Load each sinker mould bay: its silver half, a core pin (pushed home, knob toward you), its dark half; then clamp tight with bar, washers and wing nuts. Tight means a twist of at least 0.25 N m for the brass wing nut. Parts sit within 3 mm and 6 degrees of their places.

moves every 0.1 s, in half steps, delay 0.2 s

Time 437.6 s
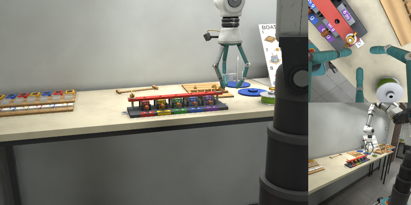C516 R563567539500600500583500556044t500474699i526515699m474515700e587409549

Rt500493501
Rt500494501
R497500497
R490500495
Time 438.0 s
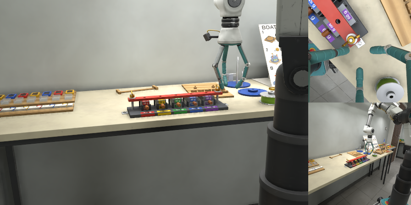C516 R563567539500600499583500556048t500469700i526515699m474515700e587409549

R483500496
R480500496
R479500497
R477500498t500499500
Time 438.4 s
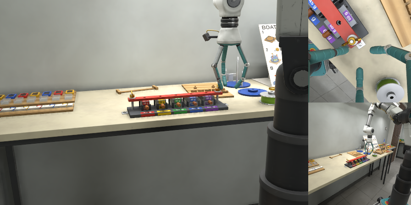C516 R561567539500600499583500556049t500467700i526515699m474515700e587410549

R479500500501506502500
R482500500501522502500t500499500
R487498498500546500500t500499500
R493498492500578500500
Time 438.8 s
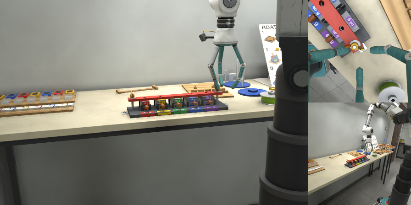C516 R558568539500600500583500555049t500468700i526515699m474515700e586411550

R495498488500606500500t500499500
R496498483502624499500e464494494
R496498483502622499500e482502500
R497498487502590499500t500499500e501506504
